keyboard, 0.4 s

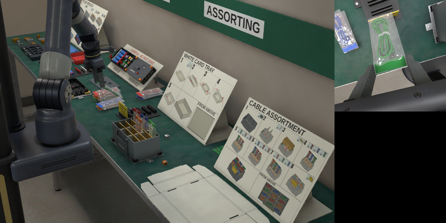R -300 799 1930, 14 99 3, 49 -4 -87, 55. Base. Camera 1000, 0 44 90, 100 0 0

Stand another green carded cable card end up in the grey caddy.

> d26 r24 s62 k8 j14 x3
